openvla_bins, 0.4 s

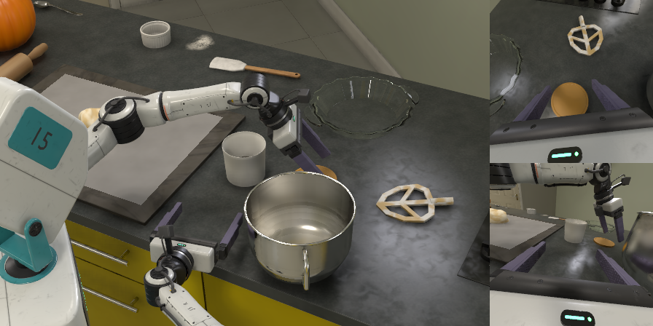R -79 112 1757, 31 -48 82, 95 15 -27, 128. L 182 10 1871, 62 64 46, -6 62 -78, 103. Camera 1235, -5 -78 -62

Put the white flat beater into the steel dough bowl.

128 128 128 128 128 128 255 186 137 95 124 166 84 54
